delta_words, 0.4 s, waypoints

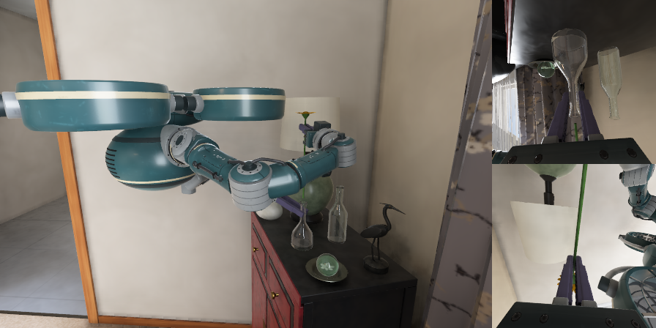R 175 64 787, -15 -16 98, -99 0 -16, 4. L 175 331 778, 74 34 -59, 62 1 78, 17. Camera 1292, 0 22 98, 100 1 0

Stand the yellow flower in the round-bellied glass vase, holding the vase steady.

R down 10 tipaway 0 open 1 L right 0 tipaway 0 close 4
